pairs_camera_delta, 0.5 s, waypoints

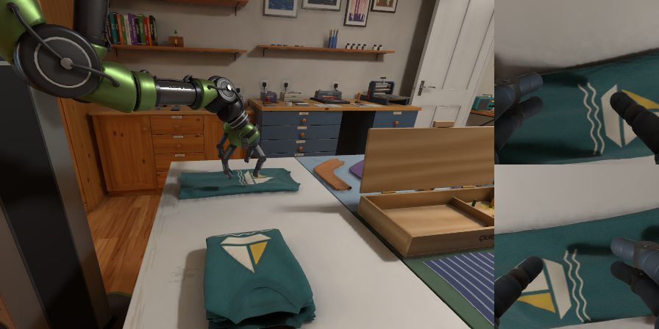R -13 24 735, -3 93 37, -99 2 -13, 60, tips 0 -39 146, 12 38 146, -12 38 147. L -40 -23 852, -3 93 37, 100 6 -6, 59, tips 0 39 145, 12 -38 147, -12 -37 147. Base. Camera 362, 3 -93 -37

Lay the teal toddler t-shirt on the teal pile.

R: position x=-1 y=+19 z=+6 rotation rx=+0.3 ry=-2.5 rz=-1.0 grip=-1 thumb thumb_x=+0 thumb_y=+0 thumb_z=+0 index index_x=+0 index_y=+0 index_z=+0 middle middle_x=+0 middle_y=+0 middle_z=+0 | L: position x=+5 y=+23 z=-4 rotation rx=+0.3 ry=-13.8 rz=-5.5 grip=-1 thumb thumb_x=+0 thumb_y=+0 thumb_z=+0 index index_x=+0 index_y=+0 index_z=+0 middle middle_x=+0 middle_y=+0 middle_z=+0 | base forward=+0 left=+0 turn_left=+0.0
